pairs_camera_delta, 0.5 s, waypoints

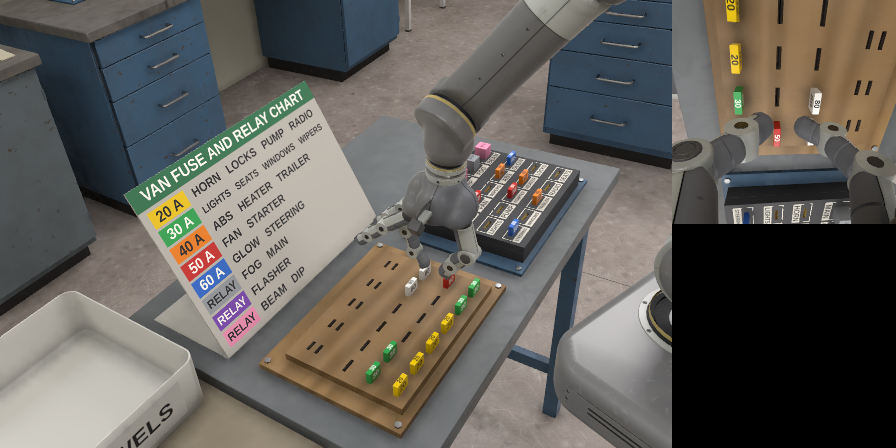R 163 62 1108, 1 77 63, -82 -36 45, 18, tips 0 -22 176, 30 125 157, 0 19 178, -30 125 157. Camera 799, -9 -81 -58

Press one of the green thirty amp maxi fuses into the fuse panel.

position x=-67 y=+72 z=-71 rotation rx=-0.3 ry=-0.2 rz=+0.1 grip=-1 thumb thumb_x=+0 thumb_y=+1 thumb_z=+0 index index_x=+0 index_y=+0 index_z=+0 middle middle_x=+0 middle_y=+0 middle_z=+0 ring ring_x=+0 ring_y=+0 ring_z=+0
